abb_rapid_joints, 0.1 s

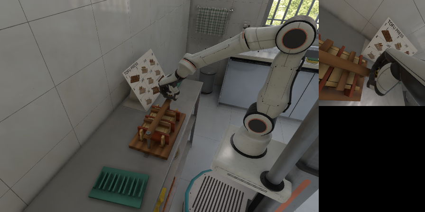R joints 5 -5 130 -27 28 9, 537 -57 141, -10 -13 -99, 99 -13 -8, 0, tips 25 55 153, 27 72 155, 9 64 89, -14 61 79, -32 60 72. Torso joints 499. Base. Camera 137 736 799, 40 -67 -63, -86 -51 0
MoveAbsJ [4.5,-4.9,129.7,-26.7,28.0,8.7], vmax, fine, tool0;
g_MoveTo 0.0;
Set_thumb [24.7,55.0,152.7];
Set_index [27.0,72.4,155.1];
Set_middle [9.3,63.7,89.0];
Set_ring [-13.7,61.1,79.4];
Set_little [-31.9,59.9,71.9];
Set_torso [498.9];
Set_base [0.0,0.0,0.0];

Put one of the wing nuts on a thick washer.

MoveAbsJ [4.6,-4.9,129.7,-26.6,27.9,8.7], vmax, fine, tool0;
Set_thumb [25.3,57.8,152.1];
Set_index [28.0,68.6,154.0];
Set_middle [9.3,63.8,89.3];
Set_little [-30.8,59.4,72.4];
